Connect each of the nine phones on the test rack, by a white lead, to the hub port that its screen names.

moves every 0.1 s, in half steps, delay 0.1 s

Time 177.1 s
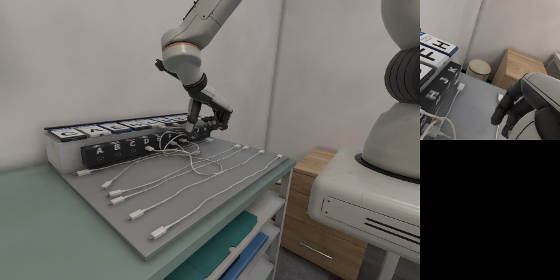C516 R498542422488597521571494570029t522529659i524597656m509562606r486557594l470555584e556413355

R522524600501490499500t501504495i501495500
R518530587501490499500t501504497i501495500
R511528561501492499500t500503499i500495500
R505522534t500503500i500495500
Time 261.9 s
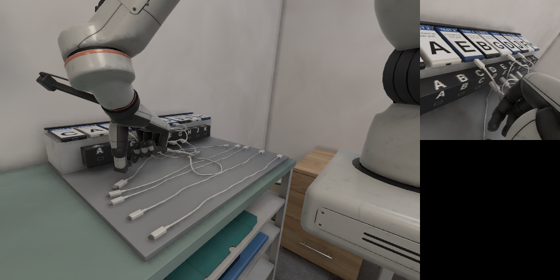C516 R453552371486598512514490598004t524548655i526585656m509562605r486557593l470555584e536420331

R503498500502464496500
R504498499502464496500
R503498497502464496500
R503498497503462497500
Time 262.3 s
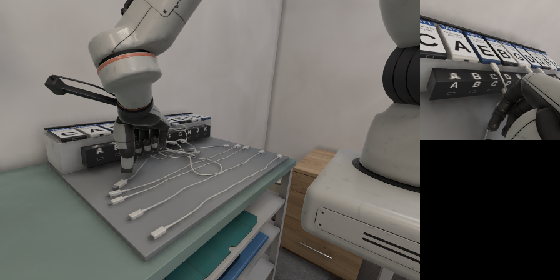C516 R453552371487599510490489599004t524548655i526585656m509562605r486557593l470555584e540417332

R504498499503462497500
R504496499503464497500
R501496499503464497500
R501498499503464497500
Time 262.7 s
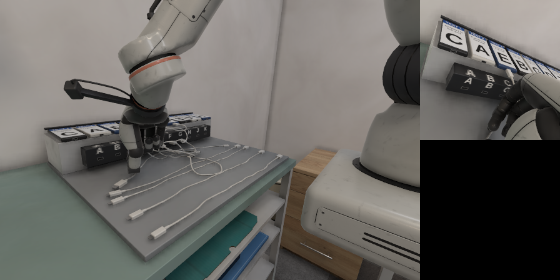C516 R453552370488599509459487590004t524548655i526585656m509562605r486557593l470555584e546413334

R503498500504464499500
R504498499504464499500
R501496499504464499500
R501496499503464500500
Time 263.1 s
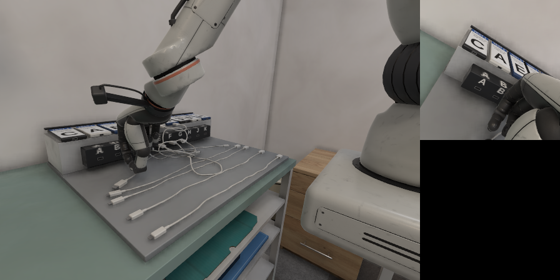C516 R454552370488599509435486575004t524548655i526585656m509562605r486557593l470555584e550411337

R503498500503464500500
R504496499503464500500
R504498499503468500500
R503498500503478500500
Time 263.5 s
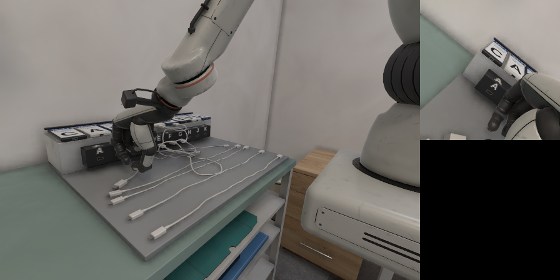C516 R454552369487599509419485556004t524548655i526585656m509562605r486557593l470555584e552410339

R503498500501486501500
hold
hold
R499498499
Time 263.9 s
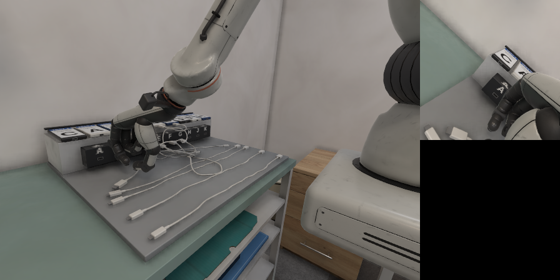C516 R454552369486599509412484545004t524548655i526585656m509562605r486557593l470555584e553410341

R497508494500506500500
R496520490500514500500
R495530486500518500500
R495534486500518500500
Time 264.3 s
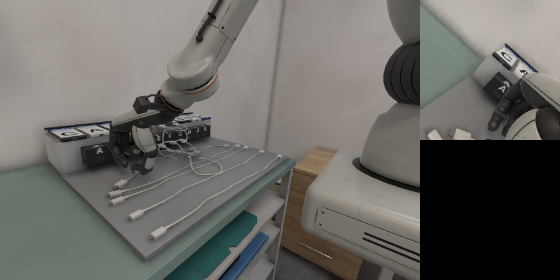C516 R453555367487599509416484551004t524548655i526585656m509562605r486557593l470555584e548412339

R497530491500512500500
R502524496
R503516500i500499500
R503518500
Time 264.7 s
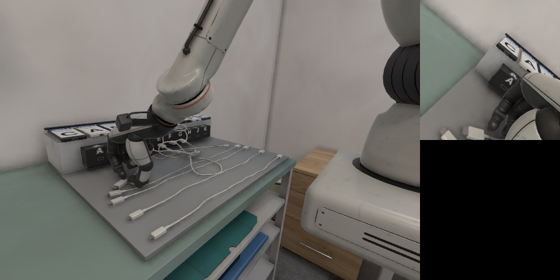C516 R452560366488599510420484557003t524549653i526585656m509562605r486557593l470555584e544414338

R501518501
Rt501501503i500498501
Rt501502503i500496501
Ri500495500
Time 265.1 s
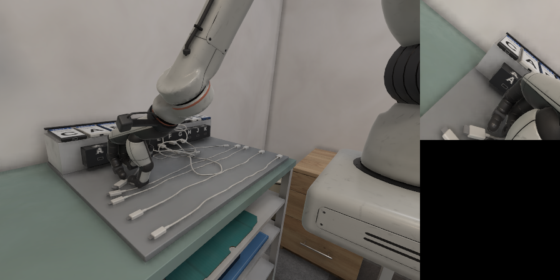C516 R452560365488599509419485557002t523550652i526584657m509562605r486557593l470555584e544415338

Rt501503502i500494500
Ri501494500
Ri501494500
Ri501494499
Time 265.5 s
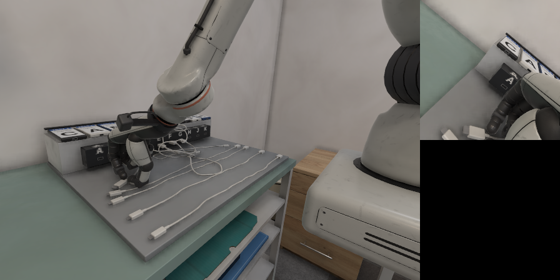C516 R452560365488599509420485557000t523550653i526580658m509562605r486557593l470555584e544414338

Ri501494499
Ri500494499
Rt501502500i500496498
Rt502504499i501495497m500500497r500500497l500500498
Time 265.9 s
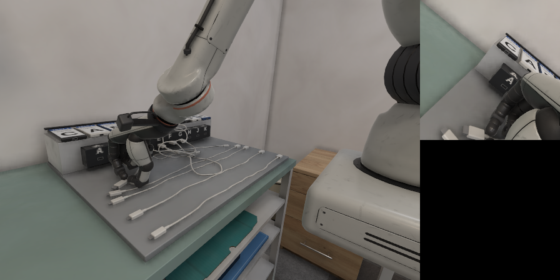C516 R452560365488599509420485557000t523550653i526576657m509562605r486557593l470555584e544415338

Rt502503500i501497498m500500496l500501497
Rr500500497
Rt502503501i500499500m500500498r500501498l501501498
Ri500498499m500500498r500501498
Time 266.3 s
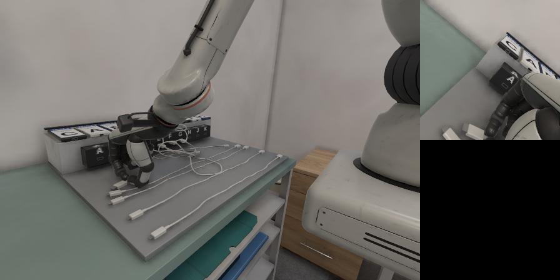C516 R452560365488599509419485557000t523551652i527573655m509562601r486558590l469556581e544415338

Rt502504501m500500498r500501498l501500498
Rt501505501i500497499m500500498r500500498
Rt501503501i500499500
R498514504t501502502i500500501
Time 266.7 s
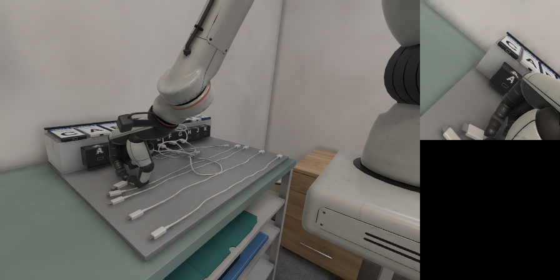C516 R452560365488599509419485557000t523551652i527571654m509562599r486558588l470557579e544415338

R498506504t501503502r499500500l500500501
R498496504m500500501r499500501
R500486503t501504501i500499500
R500476500t501504499i500498499
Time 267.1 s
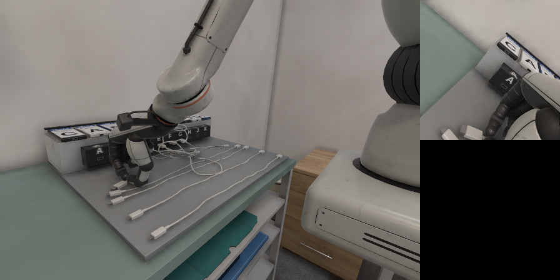C516 R452559366488599510419485557000t524553654i527572655m509562599r486558589l469557580e545414338

R506464497t501504499i501496499
R507462496t501505498i501496498m500500499r500500499l501500499
R506476497i501495498m500501497r500501497l501500498
Rt501507497i501494497m500500496r500501496l501501497
